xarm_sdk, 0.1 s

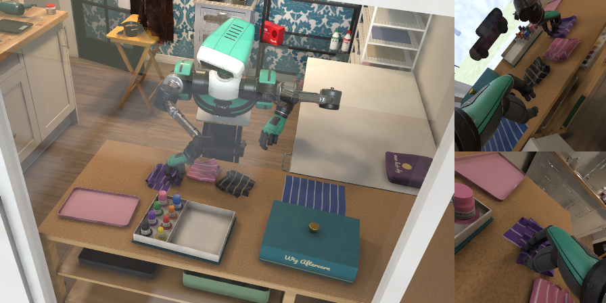R 669 -131 817, 4 0 -100, -12 -99 -1, 12, tips 15 34 125, 24 61 126, 6 61 125, -10 40 66, -21 39 60. L 491 227 921, 0 0 -100, -86 51 0, 19, tips 15 -30 124, 23 -63 125, 6 -64 125, -10 -40 66, -21 -39 59. Base. Camera 2040 152 1993, -81 -5 -59, -11 99 7
right.set_servo_cartesian([668.8, -130.7, 817.2, -179.5, -2.1, -6.7])
right.set_gripper_position(105)
right.move_thumb(15.4, 34.1, 124.6)
right.move_index(24.0, 61.0, 125.9)
right.move_middle(6.1, 60.9, 125.4)
right.move_ring(-9.6, 39.9, 65.9)
right.move_little(-21.3, 38.9, 59.6)
left.set_servo_cartesian([490.7, 227.4, 920.7, 180.0, -0.3, -120.9])
left.set_gripper_position(165)
left.move_thumb(15.2, -29.8, 124.0)
left.move_index(23.5, -63.4, 125.0)
left.move_middle(6.4, -63.6, 125.1)
left.move_ring(-9.9, -40.4, 66.1)
left.move_little(-21.4, -39.3, 59.2)
base.move(0.0, 0.0, 0.0)

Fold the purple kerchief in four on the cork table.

right.set_servo_cartesian([669.7, -126.5, 814.8, -179.0, -2.1, -6.7])
right.set_gripper_position(20)
right.move_thumb(15.4, 38.9, 124.6)
right.move_index(24.0, 54.0, 126.0)
right.move_middle(6.1, 55.9, 125.4)
right.move_ring(-9.6, 40.0, 66.5)
right.move_little(-21.6, 38.9, 60.1)
left.set_servo_cartesian([491.1, 227.5, 920.4, 179.9, -0.3, -120.9])
left.set_gripper_position(166)
left.move_thumb(14.9, -29.5, 124.2)
left.move_index(23.9, -64.0, 125.2)
left.move_middle(6.2, -64.0, 125.2)
left.move_ring(-9.9, -40.4, 66.2)
left.move_little(-20.9, -39.6, 59.3)
base.move(-0.1, 0.1, 0.0)
